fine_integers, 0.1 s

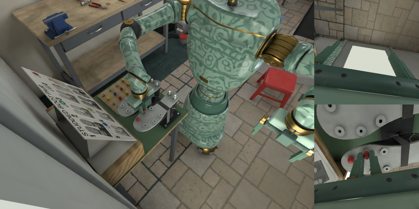R 556 -45 158, 0 0 -100, -100 -5 0, 14. L 407 412 307, 0 0 -100, 0 100 0, 110. Base. Camera 804 332 830, -38 -43 -82, -73 69 -2
55597,-4527,15844,22747,-21645,-45,1412,40679,41192,30674,15,-31410,-9,11000,0,0,0

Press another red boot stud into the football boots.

55645,-4511,14989,22766,-21640,-24,13,40662,41191,30688,14,-31419,-13,11000,-2,-4,0
